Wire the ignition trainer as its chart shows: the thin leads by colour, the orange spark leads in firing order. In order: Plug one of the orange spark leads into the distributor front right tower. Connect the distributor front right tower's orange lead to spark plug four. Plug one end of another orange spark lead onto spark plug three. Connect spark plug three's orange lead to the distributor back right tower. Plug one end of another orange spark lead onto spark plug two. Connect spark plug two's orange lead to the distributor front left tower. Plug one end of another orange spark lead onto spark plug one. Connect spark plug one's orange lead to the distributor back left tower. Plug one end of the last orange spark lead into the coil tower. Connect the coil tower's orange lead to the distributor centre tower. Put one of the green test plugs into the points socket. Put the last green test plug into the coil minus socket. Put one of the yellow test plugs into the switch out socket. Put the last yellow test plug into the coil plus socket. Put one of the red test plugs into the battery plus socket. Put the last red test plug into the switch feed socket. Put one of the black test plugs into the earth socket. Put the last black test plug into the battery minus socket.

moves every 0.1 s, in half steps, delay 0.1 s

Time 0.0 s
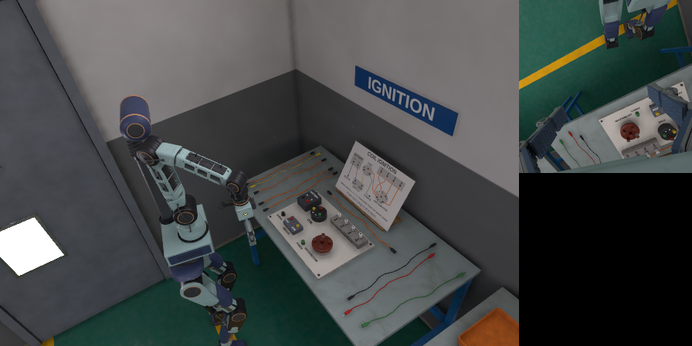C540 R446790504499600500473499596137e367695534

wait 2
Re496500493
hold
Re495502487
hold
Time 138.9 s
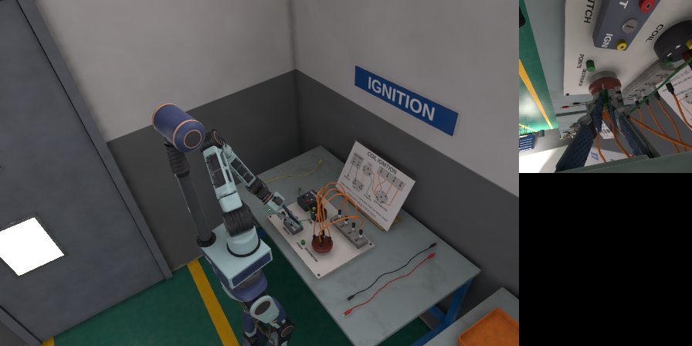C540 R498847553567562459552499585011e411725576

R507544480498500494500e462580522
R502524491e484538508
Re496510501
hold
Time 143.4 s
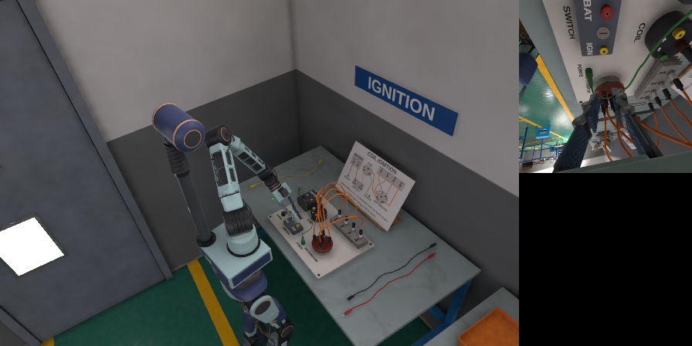C540 R500840564544576453574499567026e423715573

R506496610538536527500
R498520620541534524500
R498536618543532522500
R504542619545534521500
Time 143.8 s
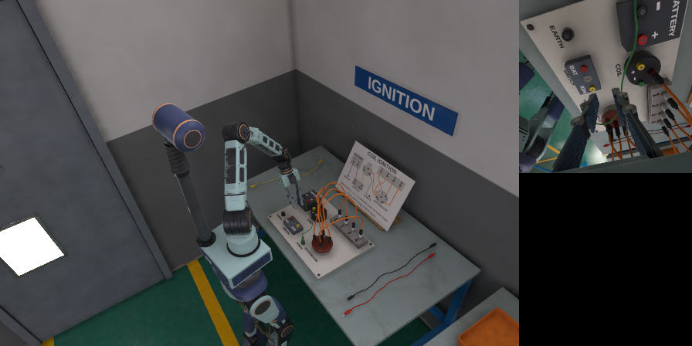C540 R500840585519592466588499547028e444709568

R511542613546534517500
R515540614549536514503
R515536614551536512500
R518530615551536507500
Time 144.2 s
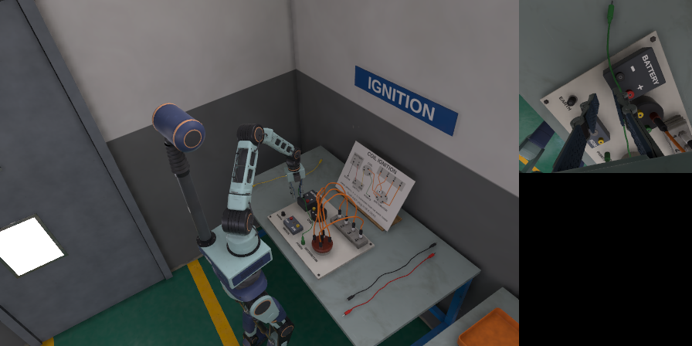C540 R502849613500600500598500520031e459714569

R516526616550536503500
R513526612548536500500
R511528596543532497500
R510532578534526497500
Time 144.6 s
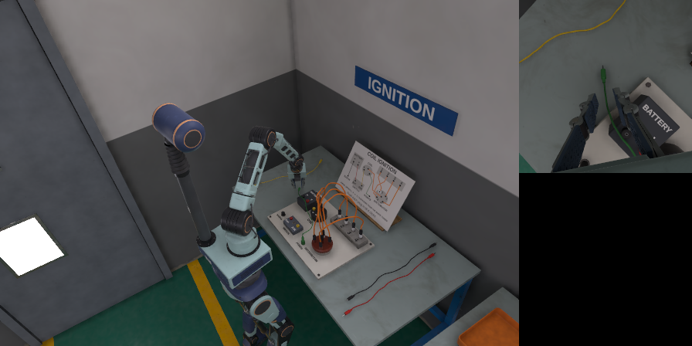C540 R505855637503594533600500493031e471719569

R507534550522516498500
R504534530514510498500
R499522513
R499510502
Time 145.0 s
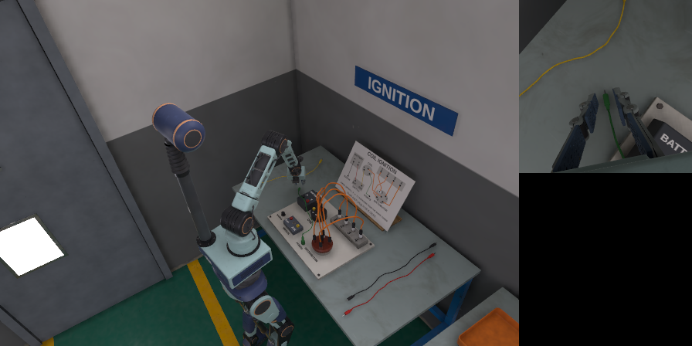C540 R507862647508589546598500482031e483726567

hold
hold
hold
hold
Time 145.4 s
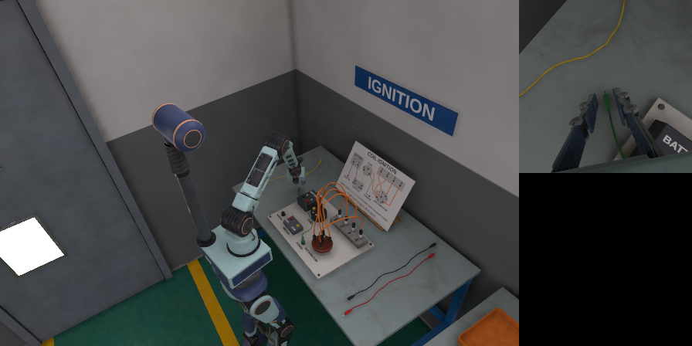C540 R507862647508588546598500482031e484728567

R498502501
R498504501
R498502501
hold
hold
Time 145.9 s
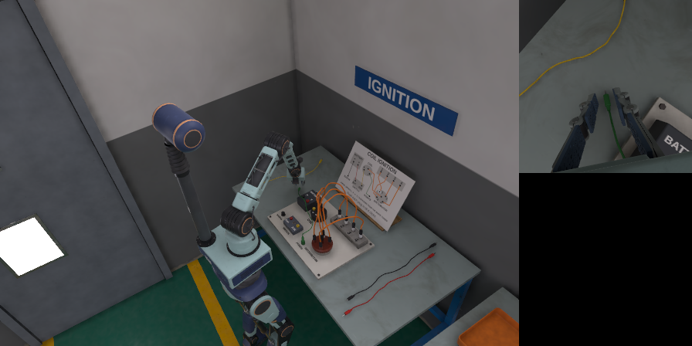C540 R506863647508588546598500482031e485728567

R498512499502500499500
R495524497
R497534497502502499500
R498538499
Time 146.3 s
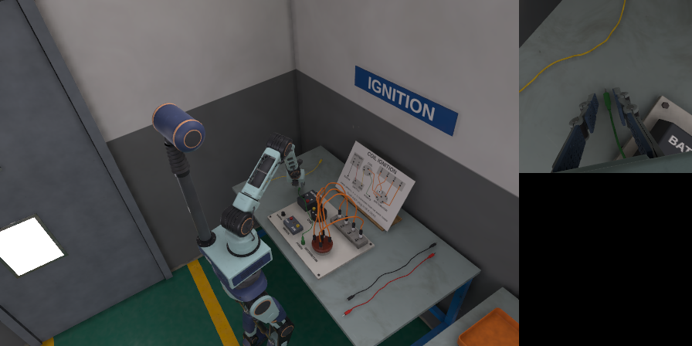C540 R506865647509588547598500482031e487730566

R499538498
R500530500500500500468
R500516500
hold
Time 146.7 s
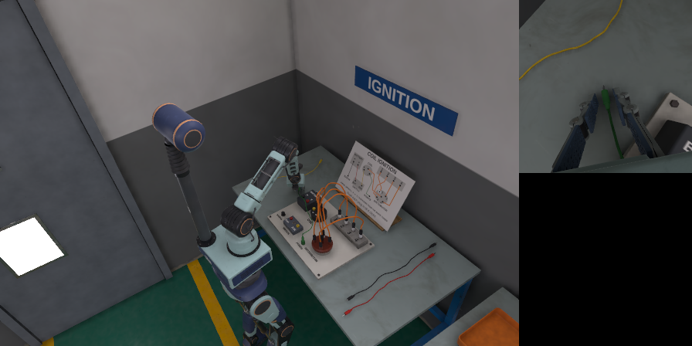C540 R505873646509588547598500481029e492737567

hold
hold
hold
hold
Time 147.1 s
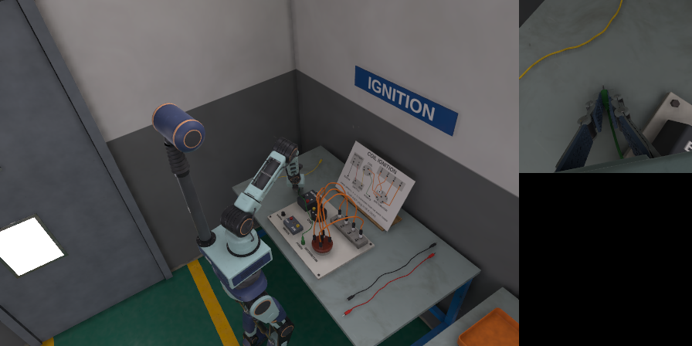C540 R505873646509588547598500481011e493737566

hold
R500480492498494499500
R497460482494488500500
R493448467486478502500
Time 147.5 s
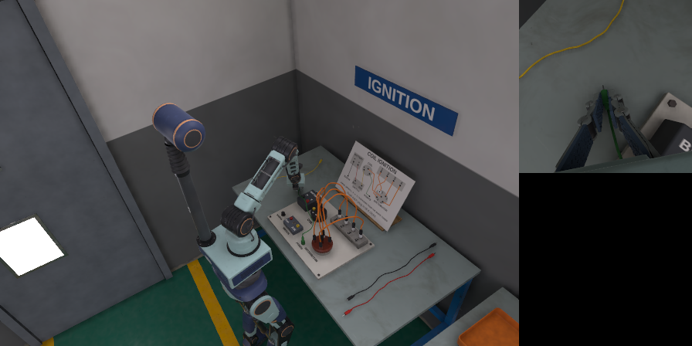C540 R505872646509588547599499483011e492735566

R489448451478466502500e437440506
R488448439471458501500e437444504
R487450427468454498500e437452504
R489450424466450495500e437458506
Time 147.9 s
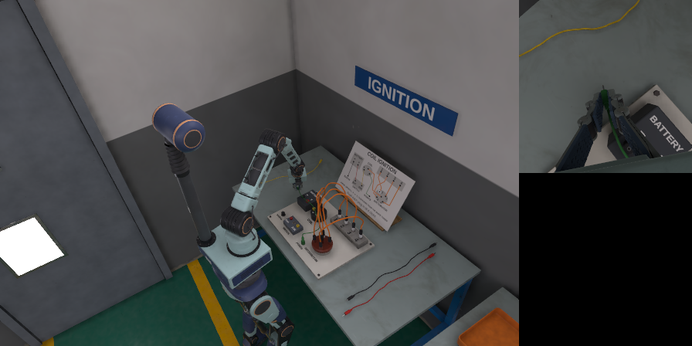C540 R504859634497594533599499510011e481723566

R491452426463450491500e439466505
R498454428462452487500
R502460429462454483500
R507472424461454479500
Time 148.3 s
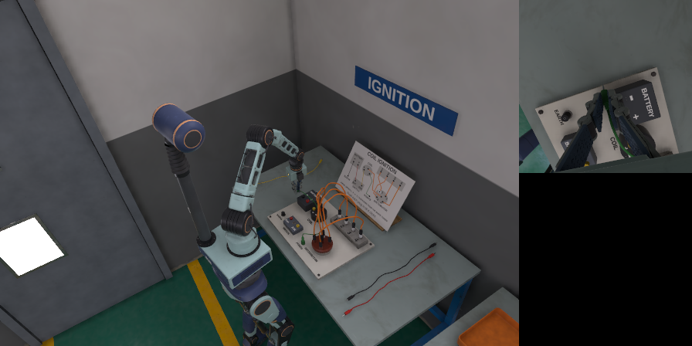C540 R503849618498600507589499545011e469715566

R510490419463454477500
R513502414464456472500
R519506414467456469500
R529506420471456466500
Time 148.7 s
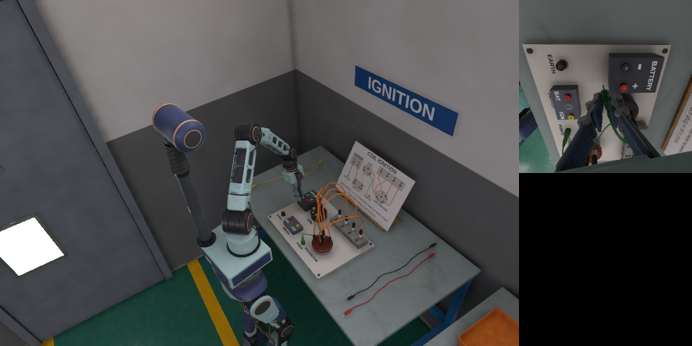C540 R505847601517597484569500572011e457712568

R540502430472456464500
R553496441475454461500
R561488455480456462500
R560490470485462467500
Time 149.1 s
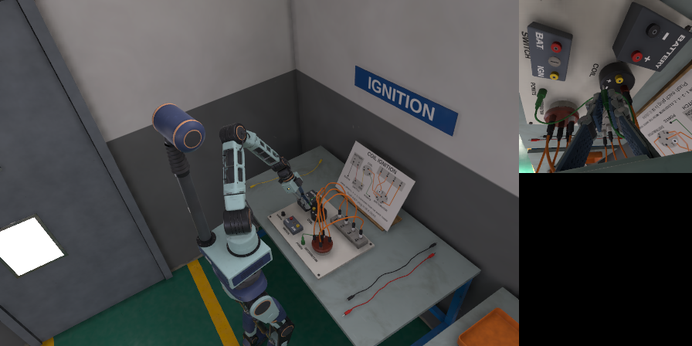C540 R515846586548585478542500591011e440714573

R555500480490468471500
R539514490494476479500
R523522494496484486500
R510516499
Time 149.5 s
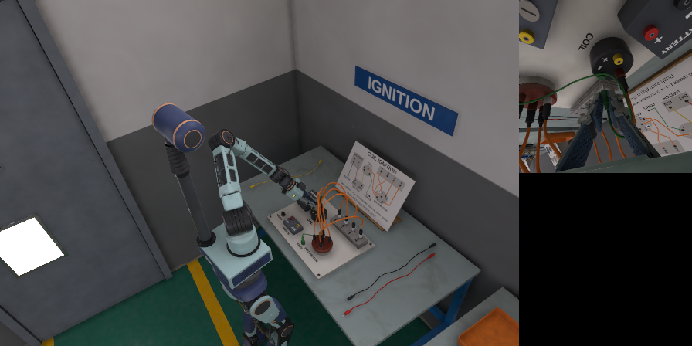C540 R525846582565574484523500597011e425726581

R504506499
hold
hold
R500502500
R500506500499500502500
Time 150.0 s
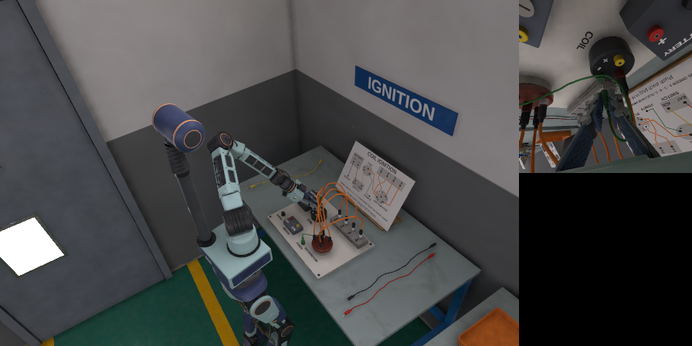C540 R526848582567573486520500598011e422731583

R500510500499500504500
R500510500499500504500
R500510500
R500510500
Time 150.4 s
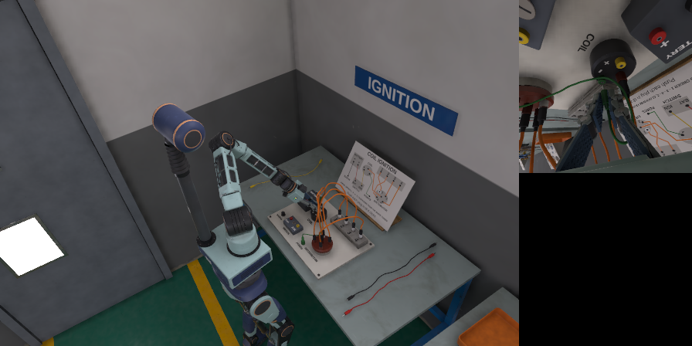C540 R526850582566574485520501598011e424731583

R500512500
R500512500
R502516499
R502516499
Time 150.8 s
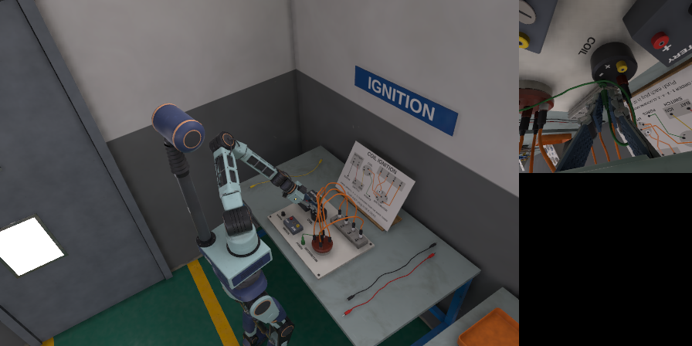C540 R526852582566574485520501598011e424732584

R502514499
R502516499
R502520499
R504524499
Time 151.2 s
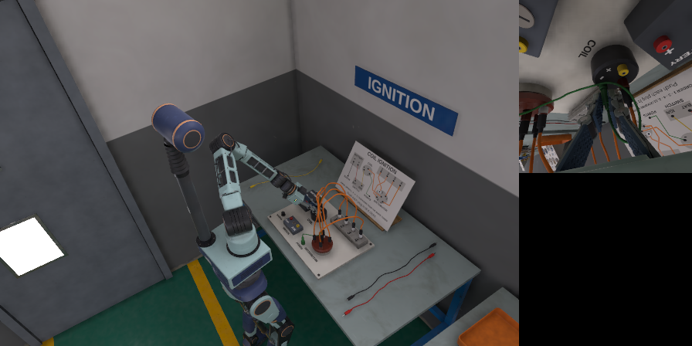C540 R526853582566574485520501598011e424734585

R502520499
R502502499
hold
hold
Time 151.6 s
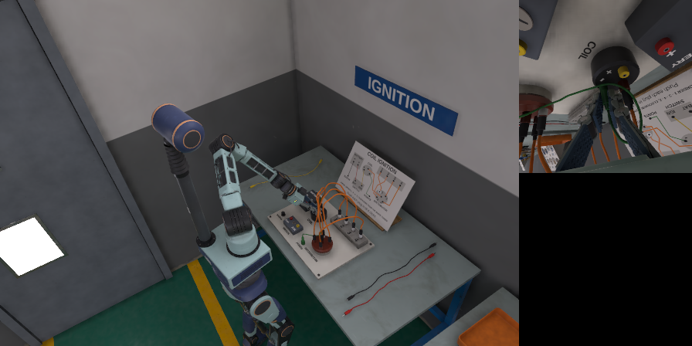C540 R526854582566574485520501598011e424735586

hold
hold
hold
R502500499
R502498499
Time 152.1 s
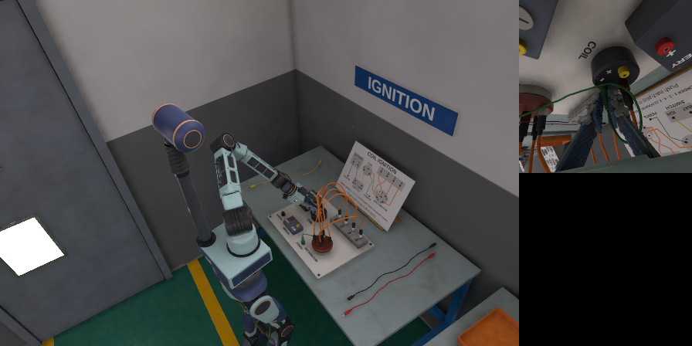C540 R526854582565574485520502598011e424735585

hold
hold
R502498499500500500512
hold
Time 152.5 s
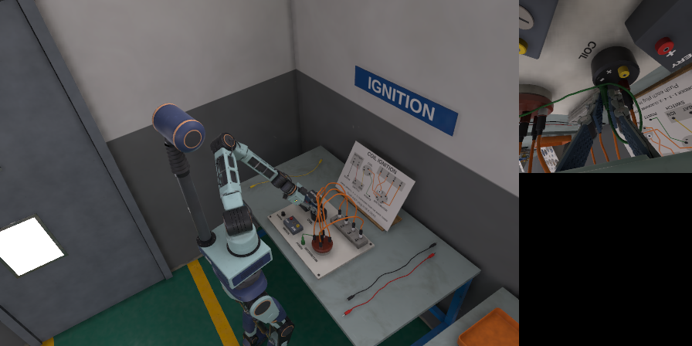C540 R526854582565574485520502598011e425734585

hold
hold
hold
hold
hold
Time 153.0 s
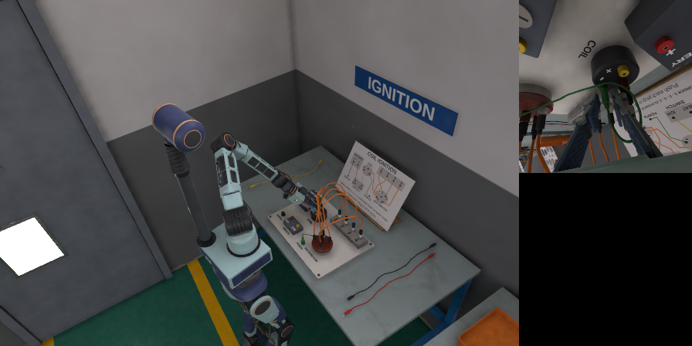C540 R527854582565574485520502598023e425734585

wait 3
R485480504
R467458509
R451434517501500502500
R444420525501502504500
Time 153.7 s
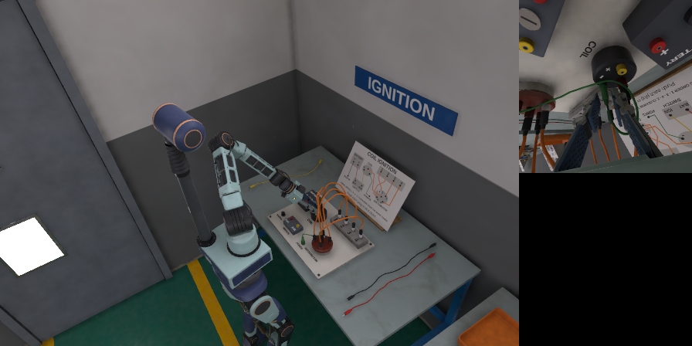C540 R523850583565574485520502598023e422729582

R444406539503504512500
R446400555503504520503
R450422577506502531500
R447454597509500541507
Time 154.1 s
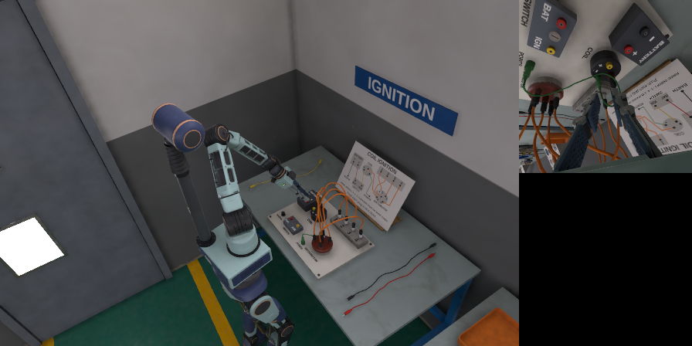C540 R512833590560579486521501598023e425707566

R435488606510498547500
R422520605511496549506
R415540601511494549500
R416550596511492549506
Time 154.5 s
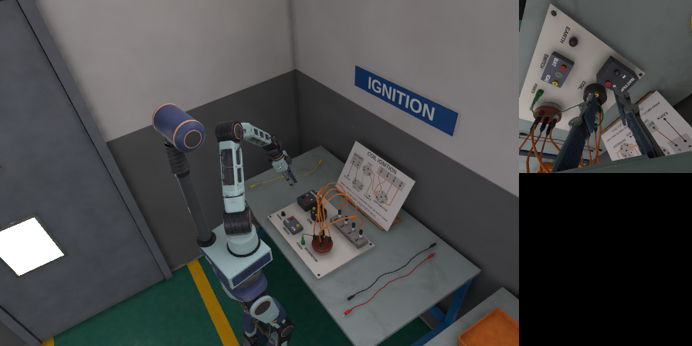C540 R499826609534594491520502598032e441702561

R416556598511492549500
R418556596511494551504
R418556596509494551500
R419554595510494553500
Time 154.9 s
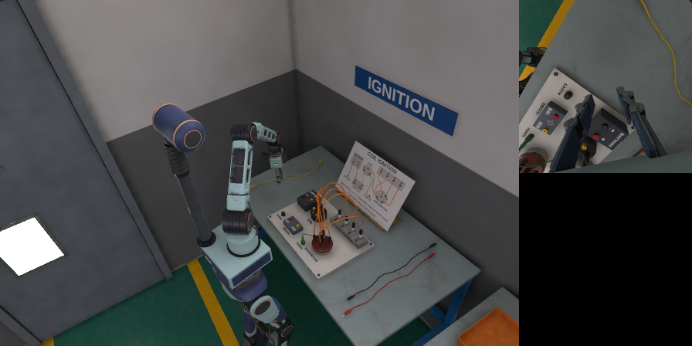C540 R478838633496600499514502599046e455713570

R417550592510496553500
R414548589510498553500
R406546584510498555500
R407546578510500553500
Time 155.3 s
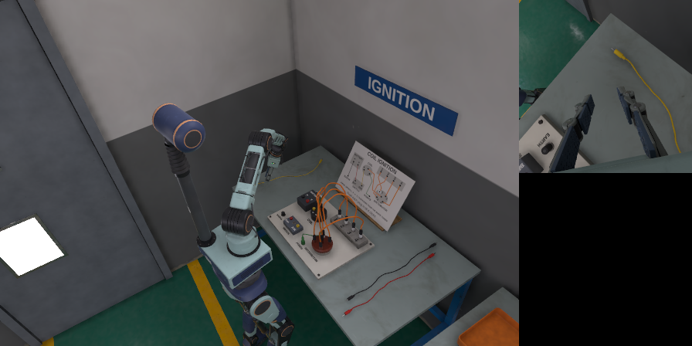C540 R460849652459591502510502599046e468735580

R417546563507502544500
R432546547507502533500
R456544530506502523500
R477540516504504514500
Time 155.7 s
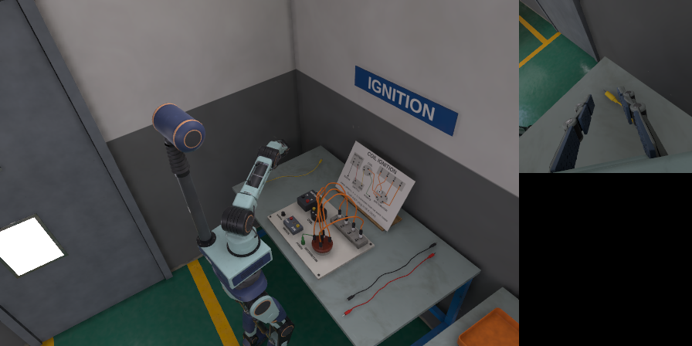C540 R442858665433574505509501600046e472762587

R490524509
R497510503
hold
hold
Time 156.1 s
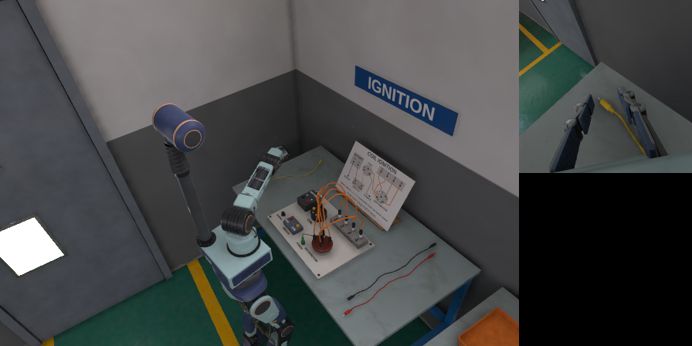C540 R438864667429570507510500599046e472770588

hold
hold
R499508498500496500500
R499518496500494500500
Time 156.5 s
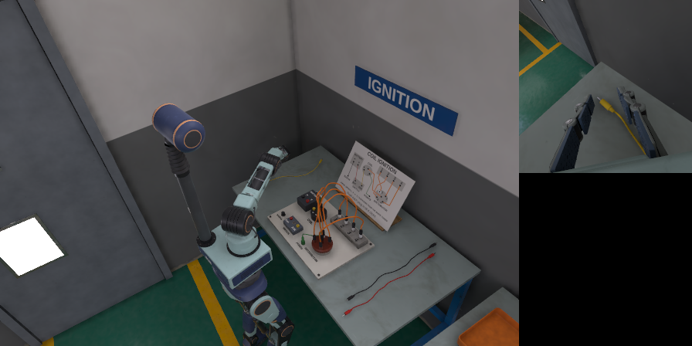C540 R439864667429570507510500599046e472770588

R497532497500494500500
R499536498500496500500
R499534498
R499526498500500500460
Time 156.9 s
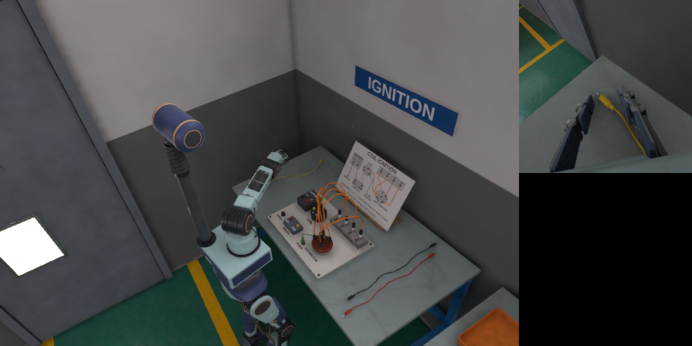C540 R438871667428570504506500600046e471778589

R500514500500500500460
R501504502500500500460
R499502502500500500464
hold
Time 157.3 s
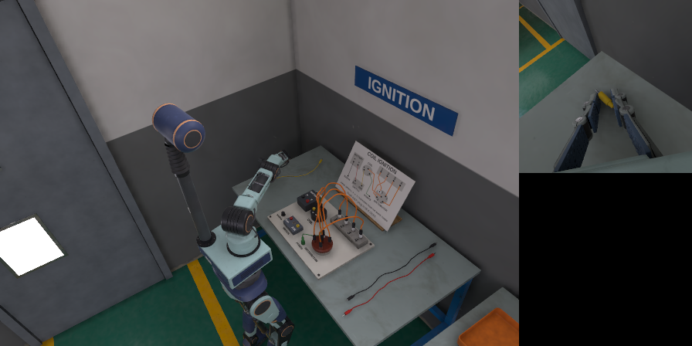C540 R438873667428570504506501600016e470782589

hold
hold
hold
hold
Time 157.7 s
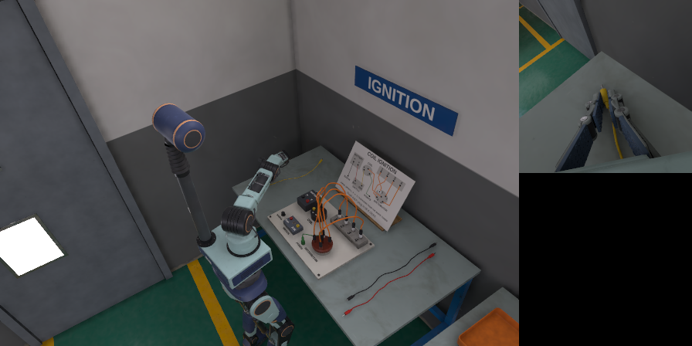C540 R438873667428570504506501600011e470783589

hold
R505482497499500498500
R514462492500502494500
R529446486500504484500
R545440474497506474500
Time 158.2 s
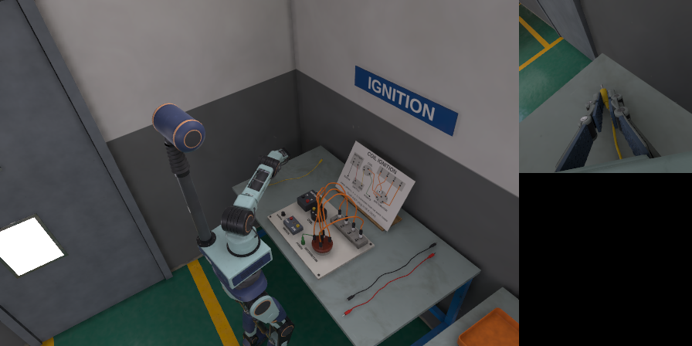C540 R440868666431572505508500600011e471775588

R559434458495508464500
R572432442493510456500
R570432428492514453500
R566436419490518453500
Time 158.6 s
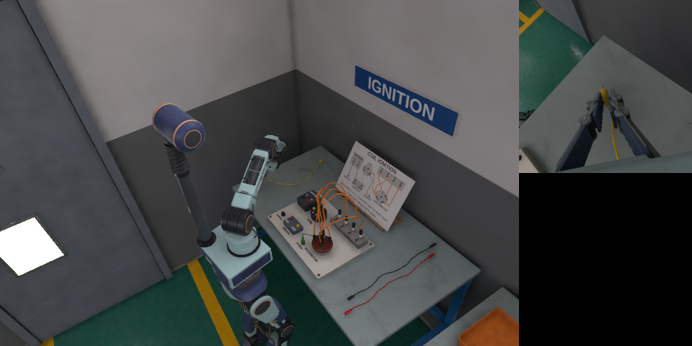C540 R454854656454588508515499599011e471743583

R559438408488520454500
R555438401486520454500
R549436394484520455500
R546438391482522455500
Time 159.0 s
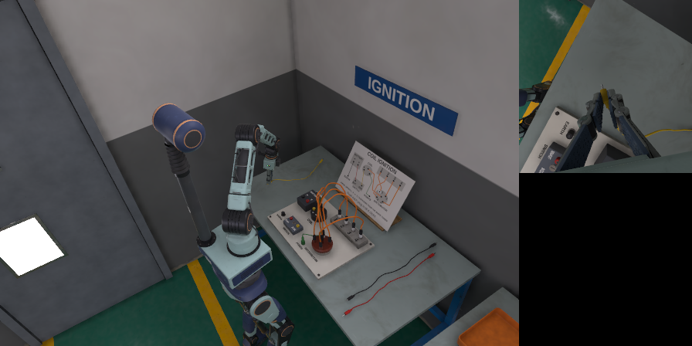C540 R467840635487599506530498595011e456715571

R545440389481520458500
R549440388479520458500
R553450385476518457500
R553466385476518457500
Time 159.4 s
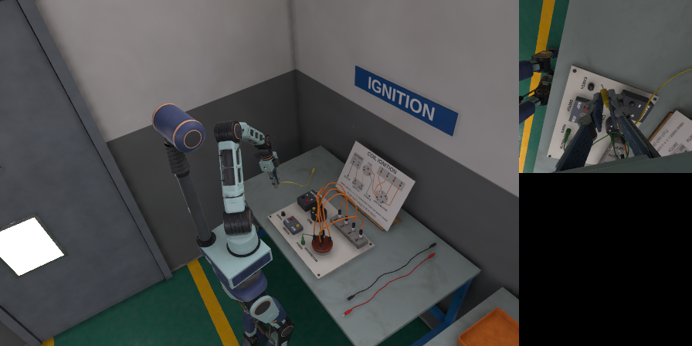C540 R476829614514599495542498591011e439700558

R553496385474518457500
R552526389474520457500
R550560398473520460500
R543582412476518465500
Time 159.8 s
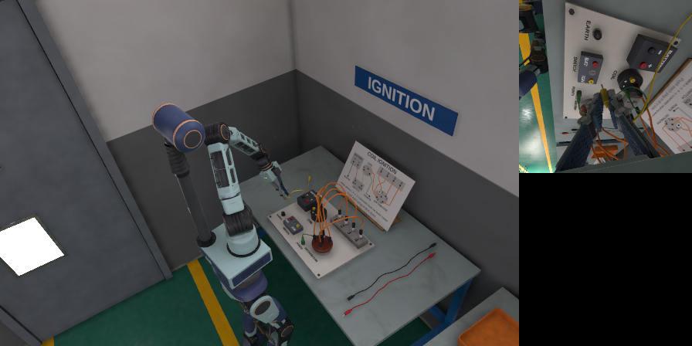C540 R489828586544586473555498584011e426700557

R534588431481514474500
R523578453487510481500
R513566470493506487500
R505550486497502495500
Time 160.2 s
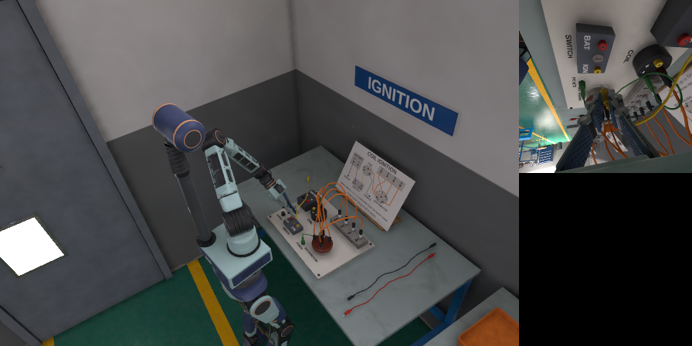C540 R496846573555572457563498578011e416720575

R500528494
hold
hold
hold
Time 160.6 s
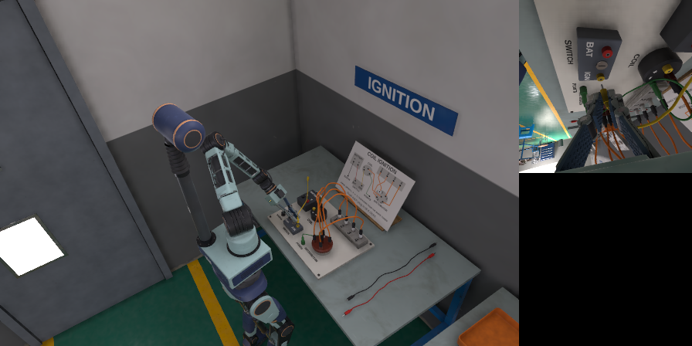C540 R496851572555571457563498578011e415727579

hold
R500504500499500498500
R500510500
R498512501499500498500
R498510501
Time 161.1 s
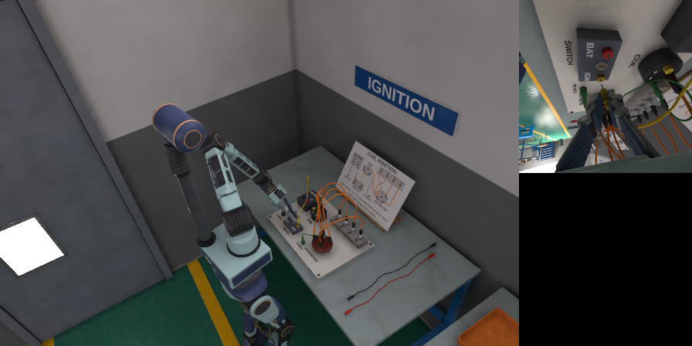C540 R496852571556571457563498578011e414728580

R500510500
R500510500
R500510500
R500516500
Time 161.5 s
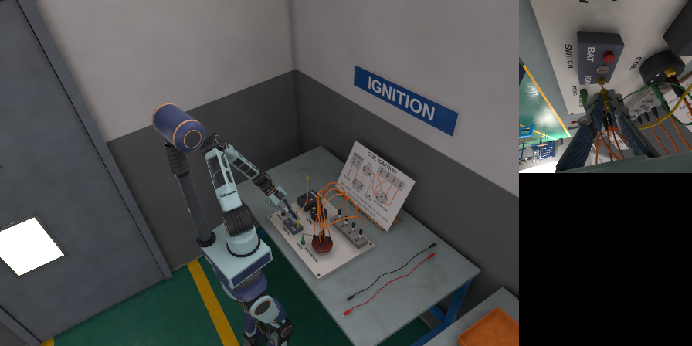C540 R496854571556570456563498578011e414730581

R500520500
R501526502
R501500502502500501500
hold
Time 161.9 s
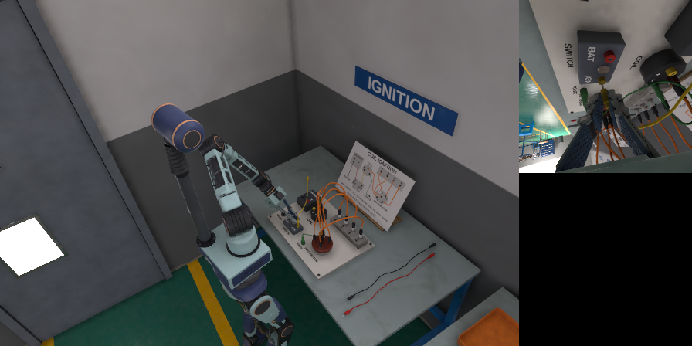C540 R496854571558568455563498578011e413732581

R502492499
R501500498500500500500
hold
hold
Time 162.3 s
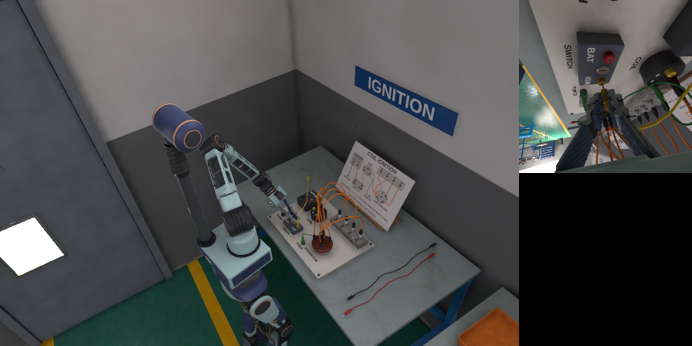C540 R496854571557570456563497578011e413731581

R498498501501500502500
hold
R500498500
hold
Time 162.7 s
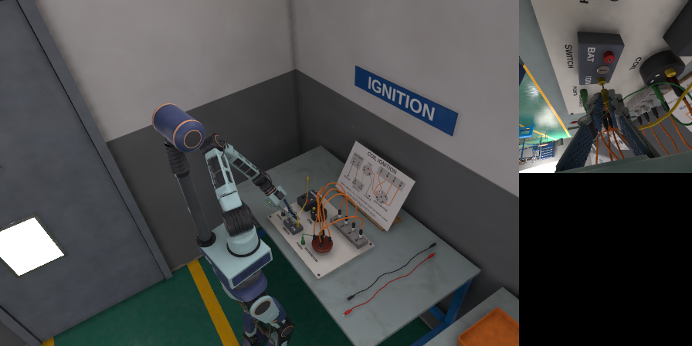C540 R496854571556570456563498578011e414730581

hold
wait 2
R500504500
R500506500
R500506500
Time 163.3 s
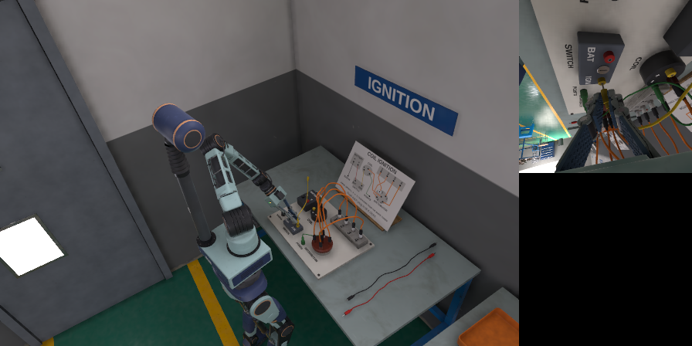C540 R496854571556570456563498578011e414730581

R500504500
R500506500
hold
hold
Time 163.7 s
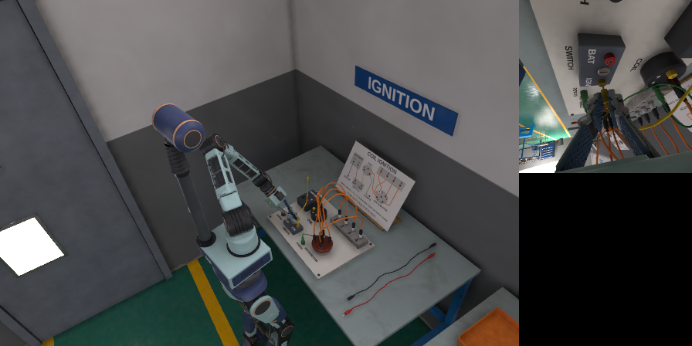C540 R496855571556570456563498578011e414731581

R500504500
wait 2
R501506502
R500506500
R502504499
R500502500
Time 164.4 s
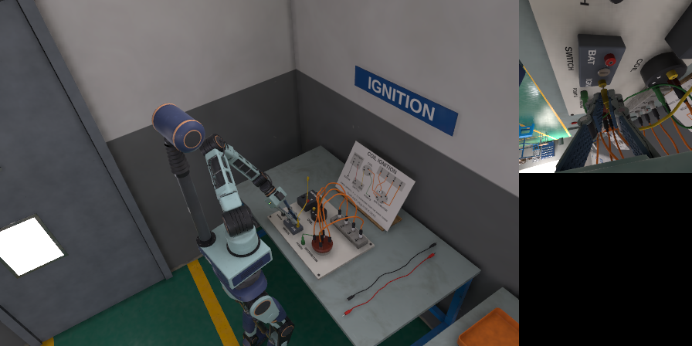C540 R496855571556570456563498577011e414732581

R500504500
hold
R500504500
R500506500
